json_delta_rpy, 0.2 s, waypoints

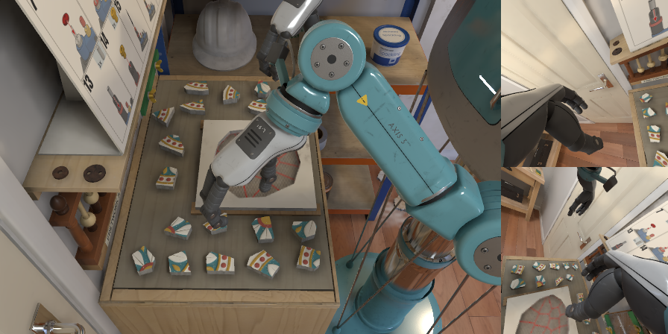R 393 -98 383, 0 0 -100, 76 65 0, 63, tips 15 8 124, 21 86 126, 4 86 125. L 483 189 383, 0 0 -100, -82 -57 0, 62, tips 15 -9 124, 21 -85 125, 4 -86 125. Base. Camera 486 497 842, -3 -62 -79, -100 3 1

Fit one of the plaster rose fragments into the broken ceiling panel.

{"right": {"position": {"x": -0.1, "y": 0.0, "z": -29.6}, "rotation": {"roll": 0.0, "pitch": 0.0, "yaw": -0.8}, "thumb": {"thumb_x": 0.2, "thumb_y": -0.4, "thumb_z": 0.0}, "middle": {"middle_x": 0.0, "middle_y": 0.4, "middle_z": 0.0}}, "left": {"position": {"x": -0.3, "y": -0.2, "z": -29.3}, "thumb": {"thumb_x": 0.1, "thumb_y": 1.1, "thumb_z": -0.1}, "index": {"index_x": 0.8, "index_y": 0.0, "index_z": 0.2}, "middle": {"middle_x": 0.0, "middle_y": -0.4, "middle_z": 0.0}}, "base": {"forward": 0.1, "left": 0.2, "turn_left": 0.0}}
